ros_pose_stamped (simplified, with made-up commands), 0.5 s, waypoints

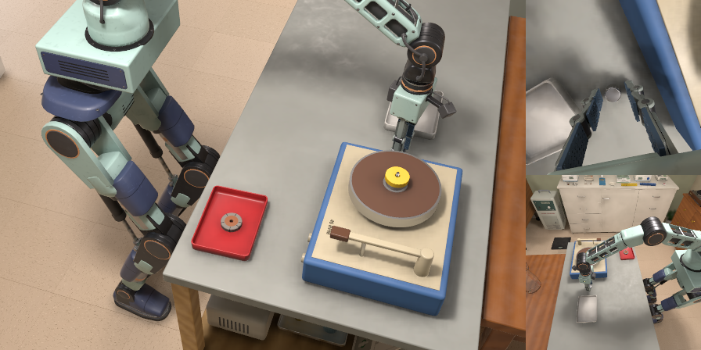R 679 29 805, 0 -1 -100, -24 -97 1, 42. Base. Camera 667 -1010 1822, -19 64 -75, 95 30 1
pose: {position: {x: 0.6786, y: 0.0291, z: 0.8047}, orientation: {x: 0.993, y: -0.120, z: 0.002, w: 0.003}}
gripper: {position: 0.0416}
base: {forward: 0.0000, left: 0.0000, turn_left: 0.000}

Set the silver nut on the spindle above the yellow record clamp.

pose: {position: {x: 0.6785, y: 0.0290, z: 0.8048}, orientation: {x: 0.993, y: -0.121, z: 0.002, w: 0.003}}
gripper: {position: 0.0196}
base: {forward: -0.0001, left: -0.0001, turn_left: 0.000}
